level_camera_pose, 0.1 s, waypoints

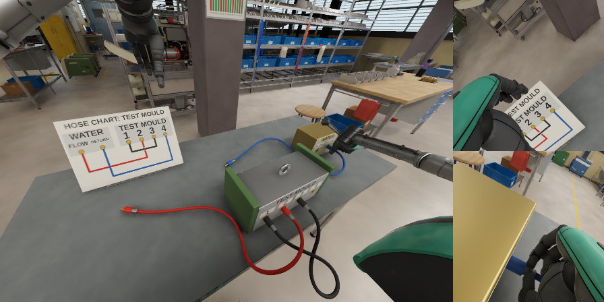R 533 431 569, 4 95 31, 85 -20 49, 0, tips 16 35 106, 18 57 109, 7 45 63, -10 42 56, -22 42 51. L -175 104 443, 0 100 0, 35 0 -94, 96, tips 15 12 123, 21 -106 124, 4 -106 125, -13 -107 122, -28 -104 102. Base. Camera 1313, 3 62 78, 100 -4 0
R633608392504595531585480549000t500500500i500500500m500500500r500500500l500500500 L456526361500600500535500406096t500500500i500500500m500500500r500500500l500500500 B500500500

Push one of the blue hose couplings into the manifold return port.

R633608393504595531585480549012t502492501i499511499m499499510r500498509l501497509
